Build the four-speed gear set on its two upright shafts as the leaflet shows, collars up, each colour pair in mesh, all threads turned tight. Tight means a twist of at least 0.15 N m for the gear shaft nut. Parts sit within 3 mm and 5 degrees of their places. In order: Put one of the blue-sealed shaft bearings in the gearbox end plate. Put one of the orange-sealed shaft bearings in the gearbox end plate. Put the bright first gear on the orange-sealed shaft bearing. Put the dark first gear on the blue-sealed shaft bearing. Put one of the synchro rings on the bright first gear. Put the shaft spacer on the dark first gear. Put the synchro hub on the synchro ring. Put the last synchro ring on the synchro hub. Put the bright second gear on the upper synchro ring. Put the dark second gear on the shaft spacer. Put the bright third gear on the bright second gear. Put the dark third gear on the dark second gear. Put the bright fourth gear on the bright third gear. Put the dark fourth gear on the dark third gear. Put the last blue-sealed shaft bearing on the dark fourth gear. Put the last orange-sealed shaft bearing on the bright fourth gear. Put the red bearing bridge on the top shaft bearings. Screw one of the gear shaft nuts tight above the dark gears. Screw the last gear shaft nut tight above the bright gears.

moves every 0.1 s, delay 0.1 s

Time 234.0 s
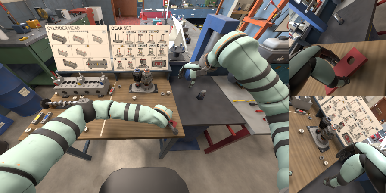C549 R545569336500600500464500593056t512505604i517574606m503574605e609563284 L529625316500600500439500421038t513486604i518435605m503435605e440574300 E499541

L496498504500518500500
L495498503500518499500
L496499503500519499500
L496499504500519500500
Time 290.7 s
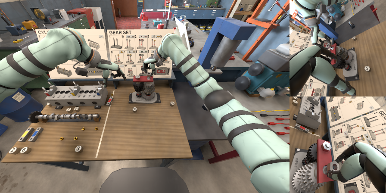C549 R505580367500600500422500563013t513521605i512555605m505538553e567567304 L465569335500600500414500449055t513507604i513415605m506464562e387545284 E499541

R501503499
R501503498
R501503498
R500504499
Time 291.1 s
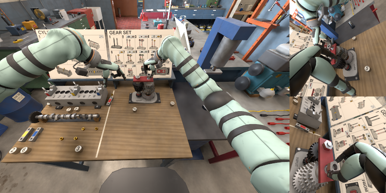C549 R505583367500600500422500563013t513520605i512555605m505538553e567569303 L465569335500600500414500449055t513507604i513415605m506464562e387545284 E499541

R500503499
R501502499500510500500
R501500499500529500500
R501500499500541500500e496504500
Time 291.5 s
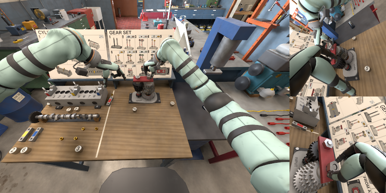C549 R505584367500600500437500577013t513520605i513555605m505538553e568570303 L465569335500600500414500449055t513507604i513415605m506464562e387545284 E499541

R501500499500545500500
R500500499500546500500
R500500499500546500500
R500500499501536500500
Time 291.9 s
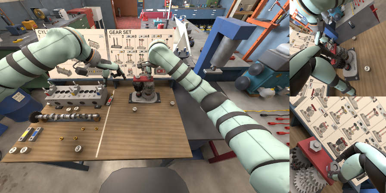C549 R505584367500600499500501600013t511520604i512555605m505538553e561569304 L465569335500600500414500449055t513507604i513415605m506464562e387545284 E499541

R500499498501517500500
hold
hold
hold
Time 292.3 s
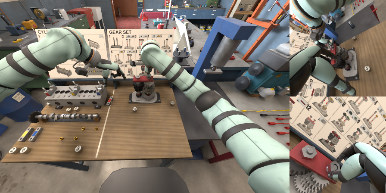C549 R505584367500600500515500599013t511520604i512555606m505538553e559568304 L465569335500600500414500449055t513507604i513415605m506464562e387545284 E499541

R500500498t501506499i501495499
R500500497t499500500i500499500
R500500494t500499500i500501500
R501499492t500498500i500501500
R501498491t500497500i500500499
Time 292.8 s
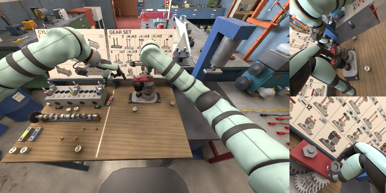C549 R505584366500600501515499599016t510520604i512560606m505538553e559569304 L465569335500600500414500449055t513507604i513415605m506464562e387545284 E499541

R502498489t500496500i500499499
R506498488t501492500i501503499m500499503
R511498488t502490500i502504499m500500505
R510498486t502493500m500500505
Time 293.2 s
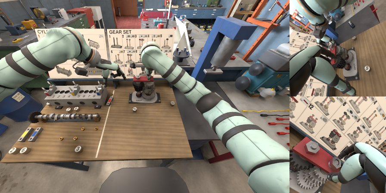C549 R506584362500600501515499599027t511514604i512571606m505537555e562571302 L465569334500600500414500449055t513507604i513415605m506464562e387545283 E499541

R506498485m500500505
R499499485i500495500m500500504
R493498486i500493500m500500503
R488498489i501492500m500500502
